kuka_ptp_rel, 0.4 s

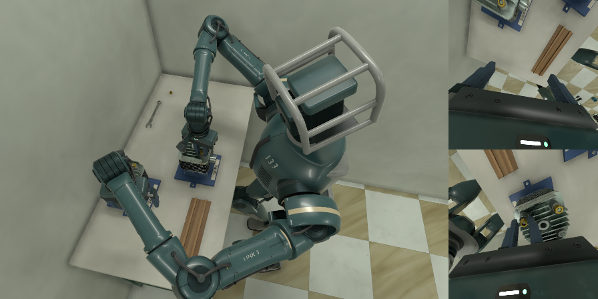R joints 125 32 -110 124 -65 75 17, 328 -90 198, -1 0 -100, 91 -41 -1, 21. L joints 106 28 -85 79 -78 104 -37, 510 132 277, 1 0 -100, -100 1 -1, 110. Torso joints 352. Base. Camera 271 432 1016, -3 -54 -84, -100 3 1

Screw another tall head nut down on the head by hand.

R: PTP_REL {A1 -5.33, A2 1.08, A3 5.74, A4 -0.04, A5 -2.79, A6 4.90, A7 -47.72}
L: PTP_REL {A1 0.11, A2 -0.04, A3 0.04, A4 -0.09, A5 0.07, A6 0.11, A7 -0.02}
SET_torso({t1 -1.1})
